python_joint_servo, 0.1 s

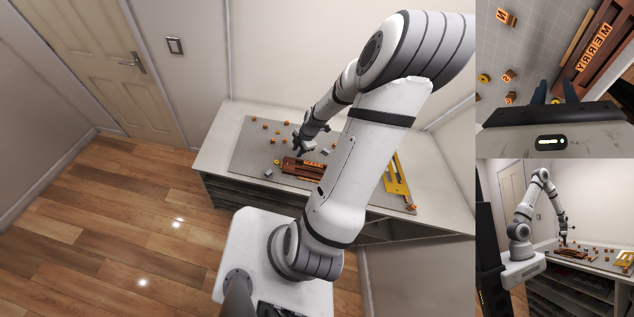R joints 0 29 122 0 29 57, 499 1 932, 0 0 -100, -84 -54 0, 32. Torso joints 557. Base. Camera -9 168 1574, 52 14 -84, 26 -97 0
arm.servo_j([-0.002, 0.500, 2.133, -0.003, 0.508, 1.003])
arm.gripper.move(0.032)
torso.move(0.557)
base.move(0.000, 0.000, 0.000)

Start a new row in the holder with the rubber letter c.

arm.servo_j([-0.086, 0.544, 2.045, -0.002, 0.552, 0.633])
